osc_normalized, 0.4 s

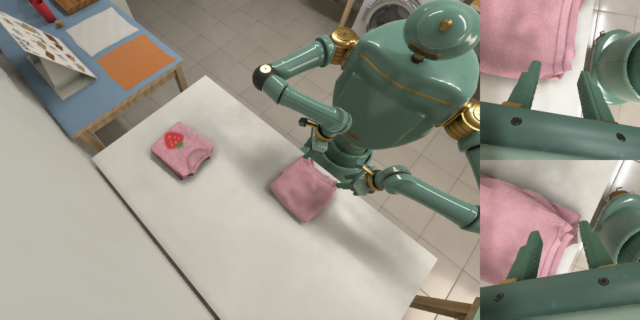R 398 -90 112, 17 -15 -98, -85 -53 -6, 45. L 395 89 93, 6 -48 -87, -99 5 -10, 45. Base. Camera 876 30 948, -28 -31 -91, -70 71 -2

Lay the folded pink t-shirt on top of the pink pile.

[-0.043, 0.019, -0.099, 0.038, 0.049, -0.443, 0.18, -0.005, -0.030, -0.046, 0.002, 0.015, 0.051, 0.18, 0.000, 0.000, 0.000]
